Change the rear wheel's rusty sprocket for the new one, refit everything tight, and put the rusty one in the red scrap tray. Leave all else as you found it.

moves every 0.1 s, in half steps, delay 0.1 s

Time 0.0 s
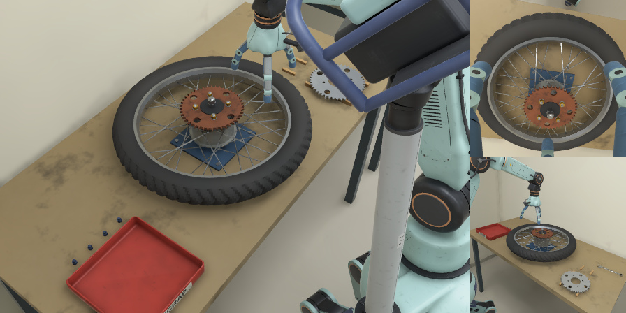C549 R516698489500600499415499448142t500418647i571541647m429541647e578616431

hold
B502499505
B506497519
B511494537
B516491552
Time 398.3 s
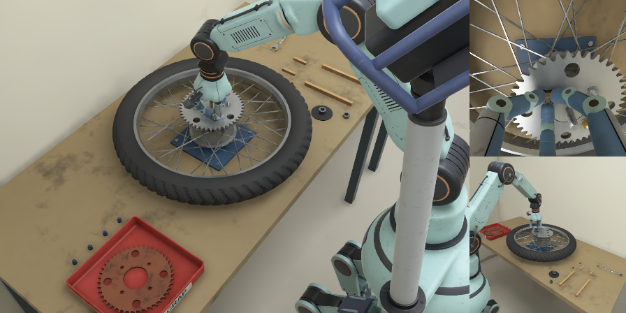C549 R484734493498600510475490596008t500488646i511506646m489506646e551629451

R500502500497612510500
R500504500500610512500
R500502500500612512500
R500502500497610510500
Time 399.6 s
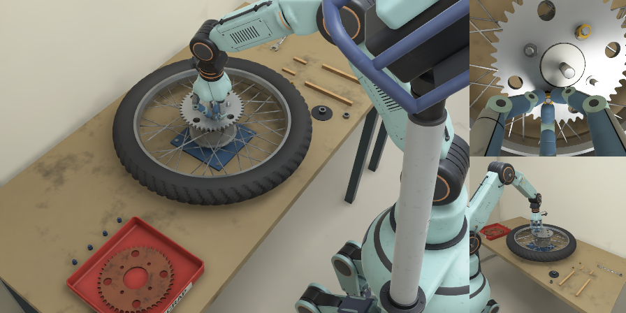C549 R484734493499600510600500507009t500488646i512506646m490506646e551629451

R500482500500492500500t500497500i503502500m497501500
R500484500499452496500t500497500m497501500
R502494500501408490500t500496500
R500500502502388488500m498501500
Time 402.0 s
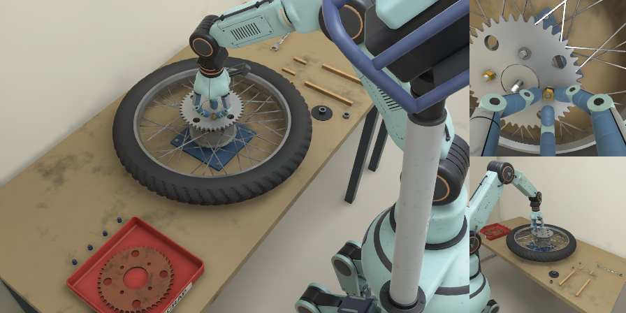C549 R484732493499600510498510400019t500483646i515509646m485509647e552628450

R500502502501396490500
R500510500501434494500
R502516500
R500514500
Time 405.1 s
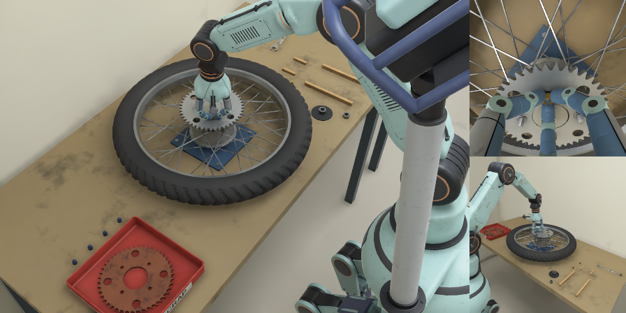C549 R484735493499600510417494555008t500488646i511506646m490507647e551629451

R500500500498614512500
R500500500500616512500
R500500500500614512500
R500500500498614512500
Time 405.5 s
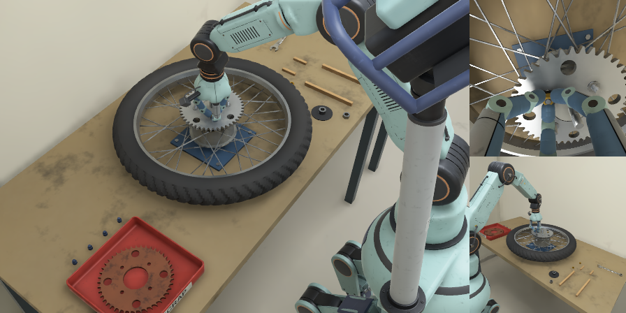C549 R484735493499600510490490599008t500488646i511506646m490507647e551629451

R500500500498614512500
R500502500500614512500
R500500500499612510500
R500500500498614512500t500507497i490495495m510492494
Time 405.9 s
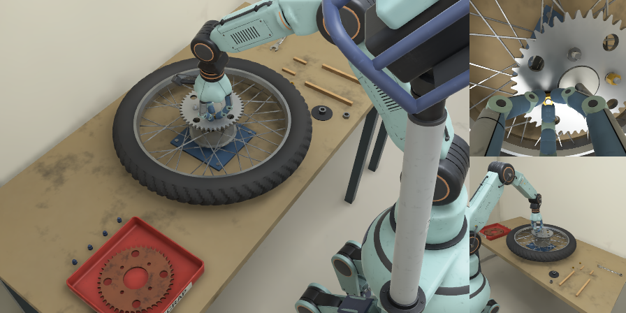C549 R484735493498600510569494572008t500488646i511506647m490506647e551629451

R500502500500616512500
R500500500499588508500
R500500500499540504500
R500500500500512502500t500506497i491496495m508493495
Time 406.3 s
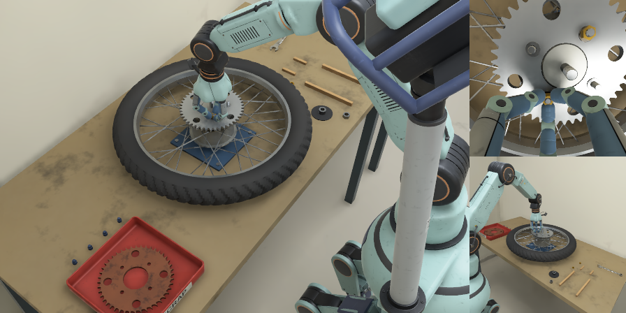C549 R484735493499600509600501509008t500488647i511506647m490506647e551629451

Rt500505498i492497496m506493496
hold
Rt500503499i496499498m503497498
Rt500501500i500499500m501500500
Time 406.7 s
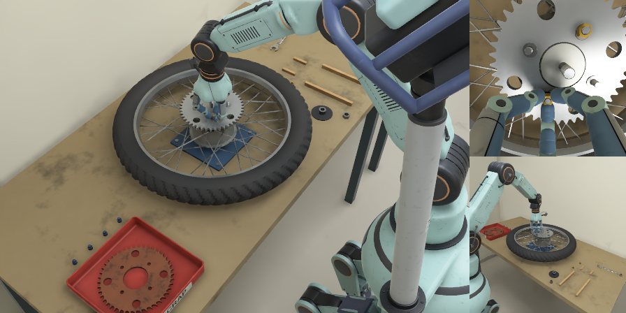C549 R484735493498600509600501507009t500487647i511506647m490506647e551629451

R500494500t500498500i502501500m499502500
R500484500t500496500i504502500m497502500
R500482500499474496500t500496499m496502499
R500490500501428492500m496502500
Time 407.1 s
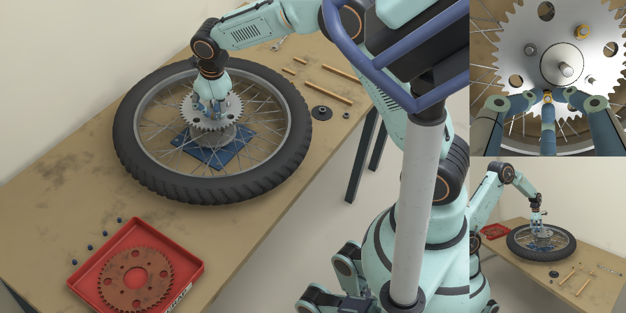C549 R484733493498600509600501510014t500484647i514507647m488508647e552629451

R500498500503396490500i501501500m497501500
R500500500502386488500
R500500500500386488500
R500500500500388488500
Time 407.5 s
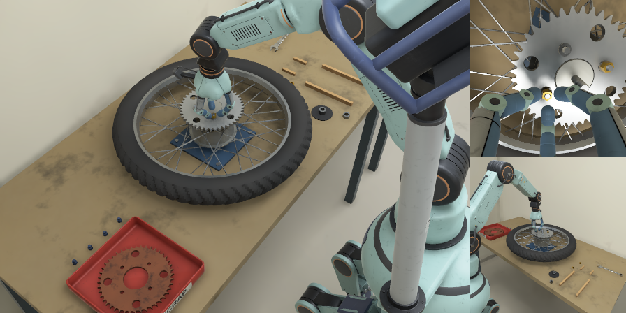C549 R484732493499600510564493576019t500482646i515508647m485509647e552628450

R500500500500386488500
R500500500500386488500
R500500500501386490500
R500500500501386490500
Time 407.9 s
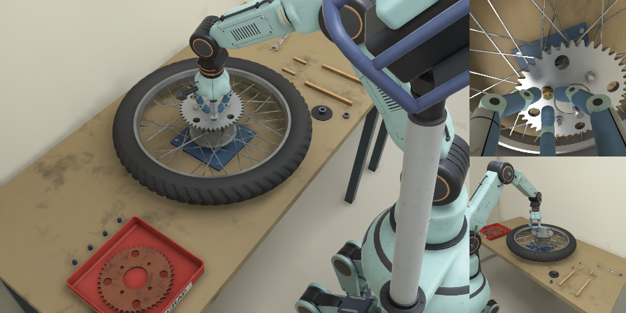C549 R484732493499600509484491598019t500482646i515509647m485509647e552629450

R500500500502384488500
R500500502502384488500
R500500500500386488500
R500500500500386488500
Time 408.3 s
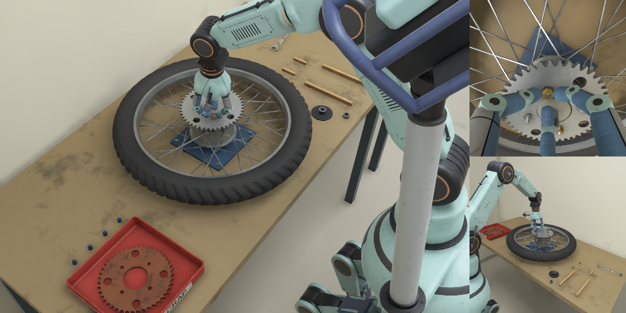C549 R484732493499600509414494550020t500482646i515509647m485509647e552628450

R500500500502386488500
R500500500503386490500
R500500500500386488500
R500500500502386488500
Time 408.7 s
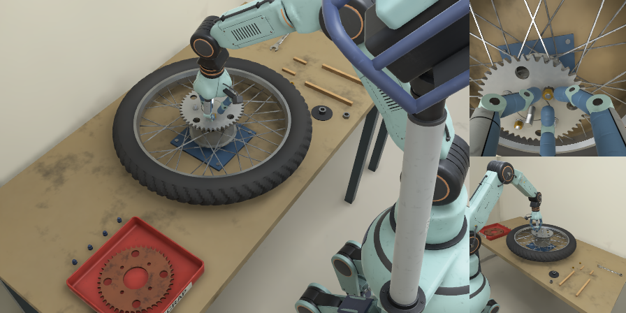C549 R484732493498600509406502466020t500482646i515509647m485509647e552628450

R498500500502386488500
R500500500500388488500
R500500500500386488500
R500500500503384490500
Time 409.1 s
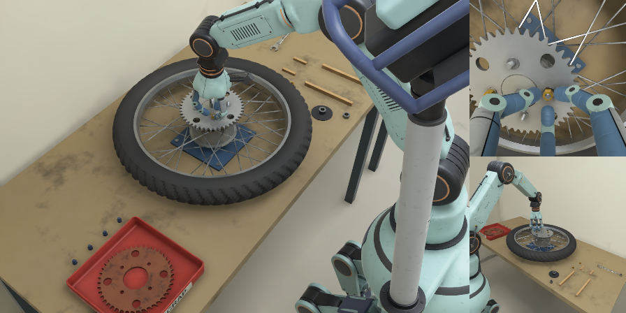C549 R484732493499600509465508407020t500482646i515509647m485509647e552629450

R500500500503386490500
R500500500500386488500
R500506500501412490500
R500514500501458496500
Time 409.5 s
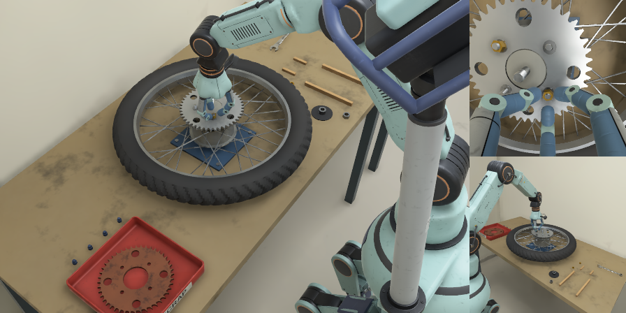C549 R484732493499600509547509412020t500482646i515509647m485509647e552629450

R500516500
R500510500
R500506500
hold
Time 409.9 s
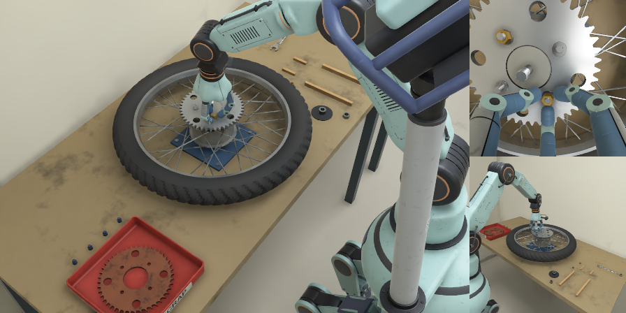C549 R484735493499600510556509418020t500482646i515509647m485509647e551629451

hold
Rt500505500i495497500m504497500
hold
Ri495497500m505497500
Rt500501500i495497500m505498500
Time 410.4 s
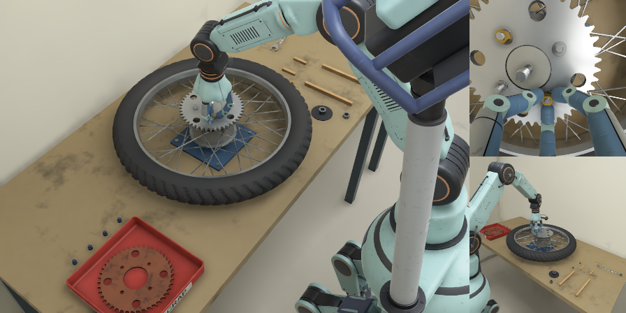C549 R484735493499600510556509418012t500486647i512507647m488507647e551629451

Ri498499499m501500500
Rt500504498i494497496m505498497
Rt500508497i490495494m508496495
Rt500509496i489494494m510495494
R500500500500508500500
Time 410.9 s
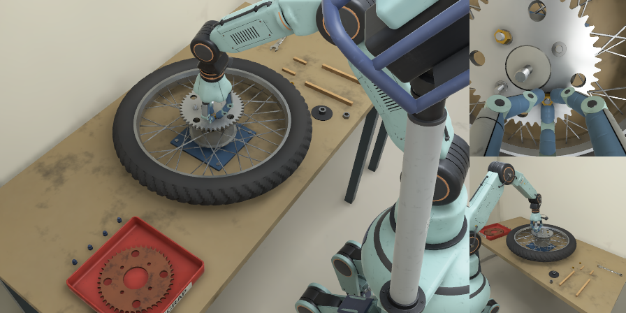C549 R484735493499600510556509418009t500487646i511506647m490506646e551629451

R500500500499548504500t500507496
R500500500499590510500
R500500500500610512500m508494495
R500500500498614512500
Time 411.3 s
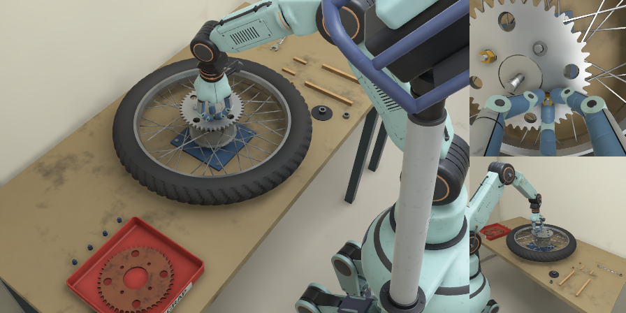C549 R484735493499600510513510401008t500487646i511506647m490506646e551630451

R500500500498614512500
R500500500499614510500
R500500500499614510500
R500500500498616512500
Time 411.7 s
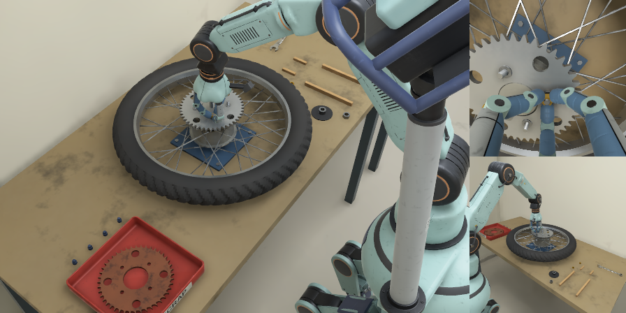C549 R484735493499600510433507426008t500487646i510505646m489506646e551630451

R500500500498614512500
R502500500500614512500
R502500500500614512500
R500500500500614512500
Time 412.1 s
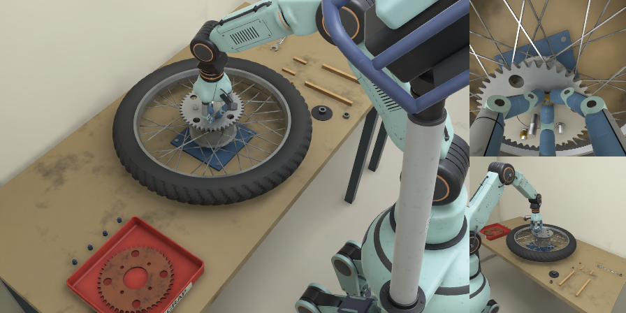C549 R484735493499600510400498504008t500488646i510506646m489506647e551630451

R500500500498614512500i491494495m510494494
R500500500498616512500
R502500500500616512500
R502500500500614512500
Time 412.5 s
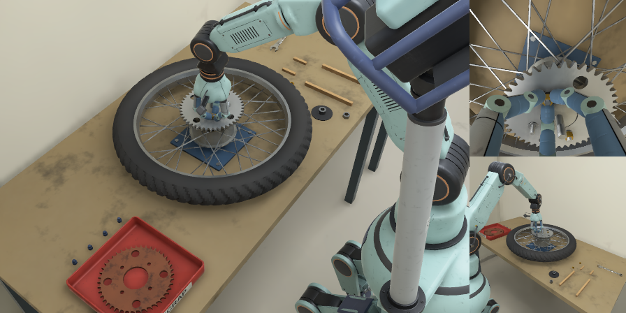C549 R484735493499600509439492579008t500488646i510506647m489506646e551630451

R500500500498614512500
R500500500498614512500
R500500500499614510500
R500500498499614510500
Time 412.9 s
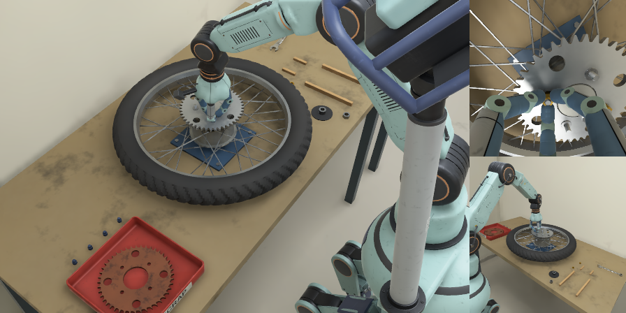C549 R484735493498600509521491597008t500488645i511506647m490506646e551630451

R500500500500616512500
R500500500500614512500t500505498i489495494m509493495
R500500500498616512500
R500500500500606512500
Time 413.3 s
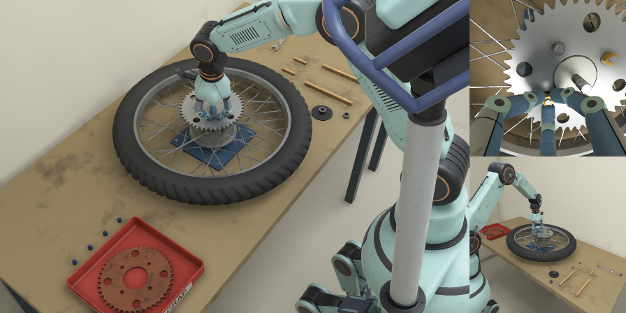C549 R484735493499600509589497546008t500488646i511506647m490506646e551630451

R500500500501566508500
R500500498500522502500
hold
hold
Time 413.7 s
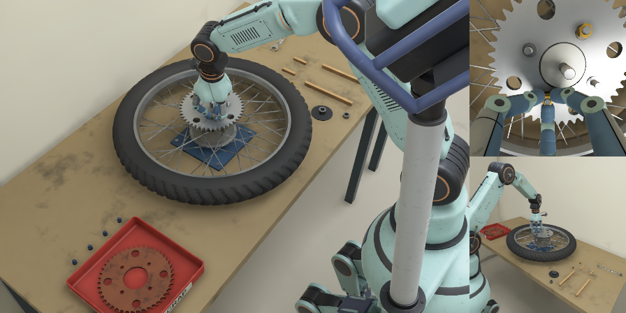C549 R484735493499600510600501507008t500487646i511506647m490506646e551630451

Rt500505498i492496496m506495497
R500496500t500502500i497499499m502498499
R500488500t500499500i501501500m499501500
R500480500500492500500t500497500i503502500m498502500
R500484500501452496500t500496499m497502499
R500494500501410490500t500498500i504502500m497502500
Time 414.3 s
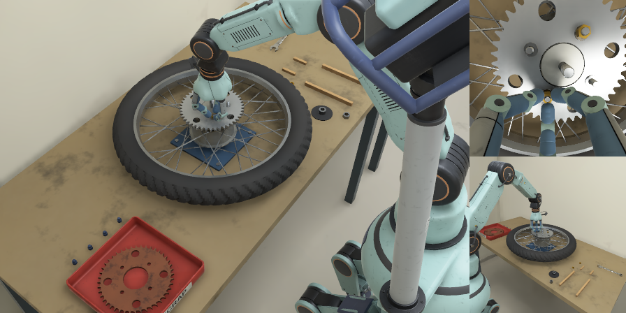C549 R484733493498600510600501510011t500486646i512506647m489507646e552629450

R498500500500390488500t500499500m497501500
R500500500500386488500
R500500500502386488500t500499500
R500500500503388490500i500501499
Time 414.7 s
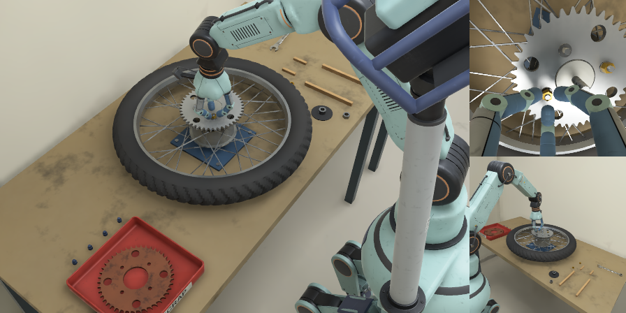C549 R484732493499600509564494576018t500483646i516508647m486508646e552629450

R500500500500386488500
R500500502500384488500
R500500500500386488500
R500500500500386488500
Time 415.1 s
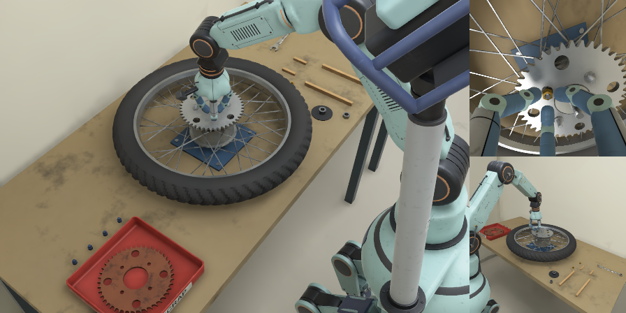C549 R484732493499600510483490598019t500482646i515509646m485508646e552629450

R500500500500386488500
R500500500502384488500
R500500500503386490500
R500500500500386488500
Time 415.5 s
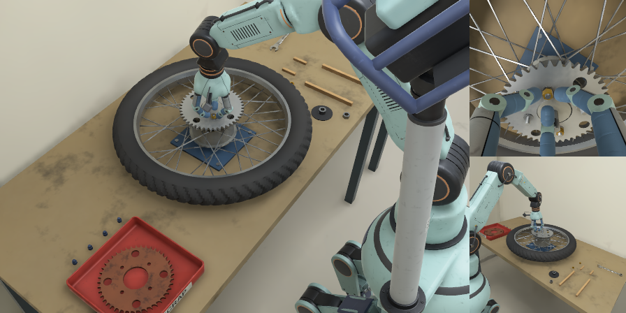C549 R484732493499600510414494550019t500482646i515509646m485508646e552629450

R500500500500388488500
R500500500502386488500
R500500500502384488500
R500500500500384488500
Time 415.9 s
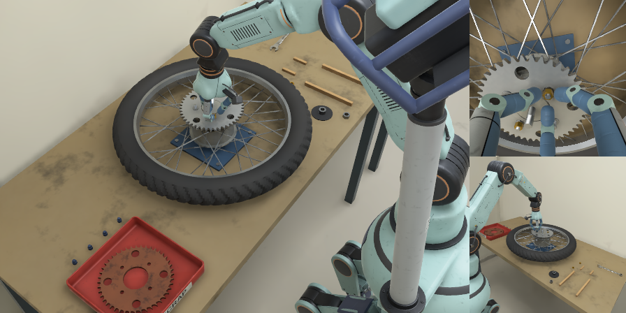C549 R484732493499600510406502467019t500482646i515509646m485508646e552629450

R500500500500386488500
R500500500503386490500
R500500500503386490500
R500500500500386488500
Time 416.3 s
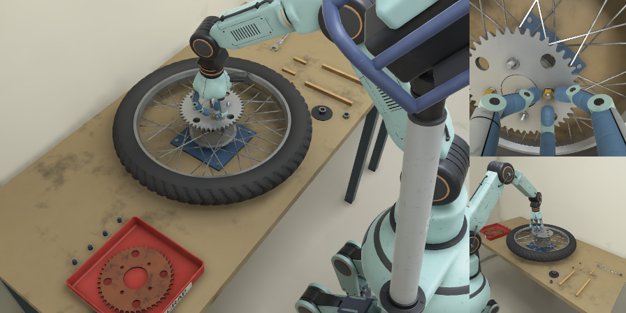C549 R484732493498600510466508407019t500482646i515509646m485508646e552629450

R500500500500386488500
R500502500503394490500
R500508500501434494500
R500516500
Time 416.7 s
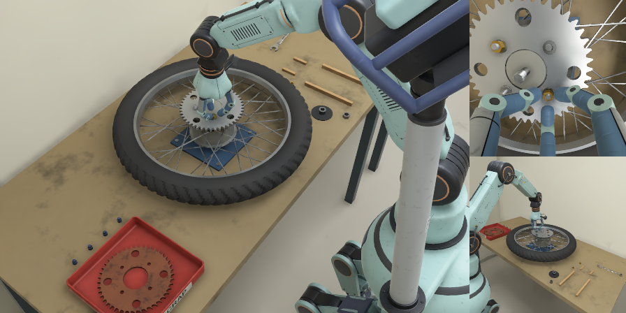C549 R484733493498600509548509413019t500482646i515509646m485508646e552629450

R500514500
R500508500502500500500
R500504500
R500502500500500500500
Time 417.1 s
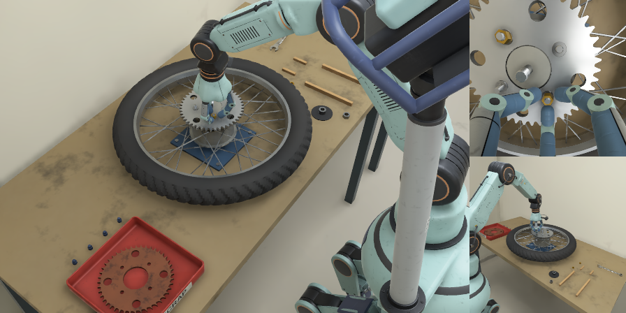C549 R484735493499600510556509418019t500482646i515509646m485508646e551629451

hold
Rm499501501
Rt500504500i497498500m503499501
hold
Rt500504500i496498500m504498500
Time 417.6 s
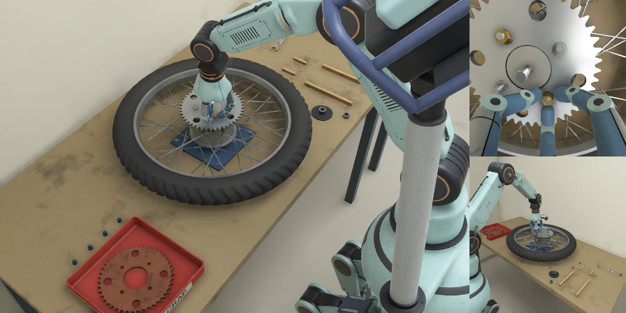C549 R484735493499600510556509418016t500484646i514509646m487508646e551630451

Rt500504500i496498500m504498500
Rt500499500i496498500m504497500
Rt500501500i500499500m500499500
Rt500504498i496498497m504497497
Rt500508496i492496495m508496495
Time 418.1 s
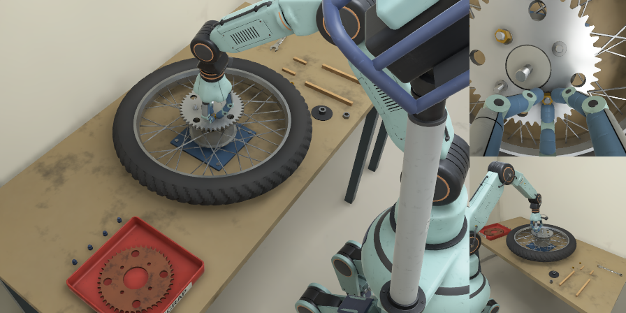C549 R484735493499600510556509418011t500486647i512507647m489506647e551629451

R500502500500508500500t500508496i491495495m510495495
R500500500499548504500m509495495
R500500500499592510500
R500500500500610512500
